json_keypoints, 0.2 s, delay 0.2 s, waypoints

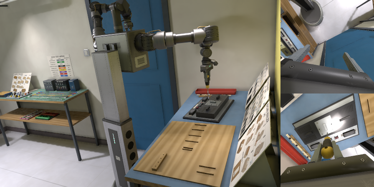R 462 -442 246, 1 1 -100, -100 2 -1, 31. L 430 289 627, 0 0 -100, 44 90 0, 110. Base. Camera -1083 -1264 738, 67 68 -30, 67 -73 -15
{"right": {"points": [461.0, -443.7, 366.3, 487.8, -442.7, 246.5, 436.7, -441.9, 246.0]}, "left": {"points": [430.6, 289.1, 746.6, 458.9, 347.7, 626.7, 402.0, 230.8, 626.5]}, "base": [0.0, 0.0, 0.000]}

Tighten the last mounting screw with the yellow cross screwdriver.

{"right": {"points": [430.0, -447.9, 366.6, 442.2, -431.6, 246.9, 417.5, -460.3, 246.4]}, "left": {"points": [430.2, 289.6, 746.6, 458.5, 348.3, 626.7, 401.6, 231.4, 626.5]}, "base": [0.0, 0.0, 0.001]}
